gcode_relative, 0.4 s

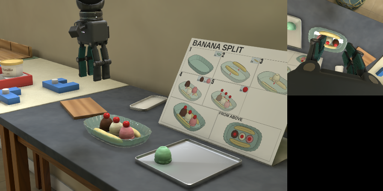R 576 -3 200, 1 0 -100, -13 99 0, 60. Base. Camera 60 -1048 467, 53 80 -28, 84 -55 -1

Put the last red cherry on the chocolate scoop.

G91 G1 X-2.0 Y-1.3 Z2.4
